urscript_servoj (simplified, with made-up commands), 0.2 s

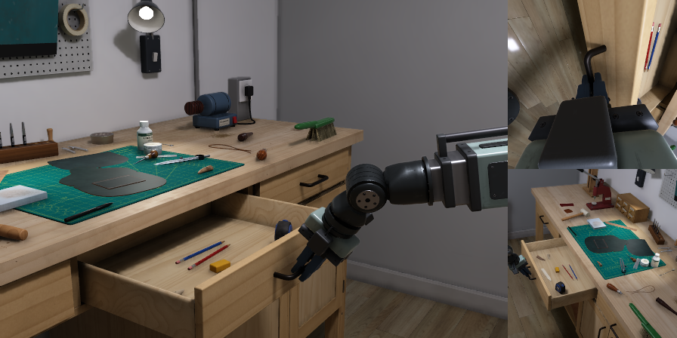R joints 46 80 18 1 -18 -51 -57, 445 -480 40, 17 -52 -83, 27 -79 55, 10. Camera 1133 277 497, -58 -77 -25, -80 60 0
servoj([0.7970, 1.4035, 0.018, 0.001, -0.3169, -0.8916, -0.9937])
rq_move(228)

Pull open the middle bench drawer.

servoj([0.7921, 1.4023, 0.013, 0.002, -0.3114, -0.8963, -0.9823])
rq_move(254)
